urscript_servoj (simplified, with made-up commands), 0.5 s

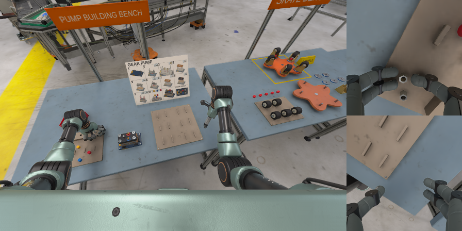R joints 21 -4 87 -3 -108 36, 523 -213 121, 0 0 -100, 81 -59 0, 69, tips 0 -44 146, 12 43 147, -12 43 146. L joints 19 29 56 28 -79 -66, 480 492 -1, 0 0 -100, -64 77 0, 19, tips 0 19 129, 12 -17 131, -12 -17 130. Torso joints 886. Base. Head 0 56. Camera 125 1 777, 55 0 -83, 0 -100 0
right: servoj([0.3578, -0.0638, 1.5271, -0.0578, -1.8792, 0.6300])
right: rq_move(115)
right: set_thumb([0.000, -0.044, 0.146])
right: set_index([0.012, 0.043, 0.147])
right: set_middle([-0.012, 0.043, 0.146])
left: servoj([0.3295, 0.5066, 0.9796, 0.4825, -1.3751, -1.1524])
left: rq_move(216)
left: set_thumb([0.000, 0.019, 0.129])
left: set_index([0.012, -0.017, 0.131])
left: set_middle([-0.012, -0.017, 0.130])
set_torso([0.886])
set_base([0.000, 0.000, 0.0000])
set_head([-0.0012, 0.9808])

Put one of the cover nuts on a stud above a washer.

left: servoj([0.3333, 0.5052, 0.9695, 0.4809, -1.3697, -1.1569])
left: rq_move(248)
left: set_thumb([0.000, 0.012, 0.129])
left: set_index([0.012, -0.008, 0.130])
left: set_middle([-0.012, -0.008, 0.130])
set_head([0.0016, 0.9808])
